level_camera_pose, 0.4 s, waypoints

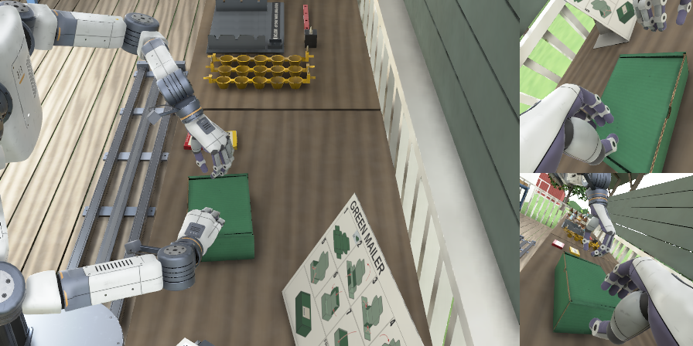R -151 1015 1147, 3 81 59, 28 -57 77, 44, tips 15 16 124, 21 75 125, 4 75 125, -13 78 121, -28 80 109. L -139 1002 1374, -1 100 1, -81 -1 59, 18, tips 15 -33 122, 21 -64 124, 4 -68 124, -12 -68 121, -28 -70 109. Base. Camera 1135, -1 59 81, 100 1 0
R462754537503581559528443577044t500500500i500500500m500500500r500500500l500500500 L465751593499600501419499559018t500500500i500500500m500500500r500500500l500500500 B500500500

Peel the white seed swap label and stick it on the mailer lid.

R462746531507587548560458568046t500499500i500502500m500502500l500499500 L478747600500600500452500588025t499507502i500497502m500501501l500501500
